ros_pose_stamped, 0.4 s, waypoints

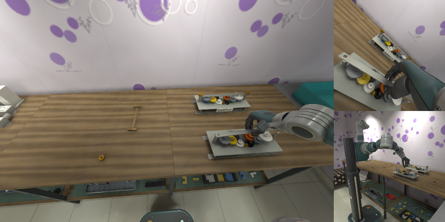R 397 -394 137, -1 -8 -100, 100 -1 0, 14, tips 15 32 124, 24 61 126, 6 61 126, -10 43 56, -22 42 51. Base. Camera 130 -11 589, 67 -5 -74, -7 -100 0
pose: {position: {x: 0.3968, y: -0.3935, z: 0.1367}, orientation: {x: 0.711, y: 0.702, z: -0.030, w: 0.026}}
gripper: {position: 0.0139}
thumb: {thumb_x: 0.0146, thumb_y: 0.0319, thumb_z: 0.1242}
index: {index_x: 0.0243, index_y: 0.0606, index_z: 0.1260}
middle: {middle_x: 0.0061, middle_y: 0.0611, middle_z: 0.1260}
ring: {ring_x: -0.0099, ring_y: 0.0430, ring_z: 0.0558}
little: {little_x: -0.0219, little_y: 0.0421, little_z: 0.0510}
base: {forward: 0.0000, left: 0.0000, turn_left: 0.000}

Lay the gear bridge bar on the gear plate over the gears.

pose: {position: {x: 0.3989, y: -0.3927, z: 0.1248}, orientation: {x: 0.717, y: 0.695, z: -0.029, w: 0.044}}
gripper: {position: 0.0000}
thumb: {thumb_x: 0.0160, thumb_y: 0.0413, thumb_z: 0.1216}
index: {index_x: 0.0235, index_y: 0.0561, index_z: 0.1247}
middle: {middle_x: 0.0065, middle_y: 0.0559, middle_z: 0.1235}
ring: {ring_x: -0.0101, ring_y: 0.0432, ring_z: 0.0557}
little: {little_x: -0.0216, little_y: 0.0421, little_z: 0.0509}
base: {forward: 0.0000, left: 0.0002, turn_left: 0.000}
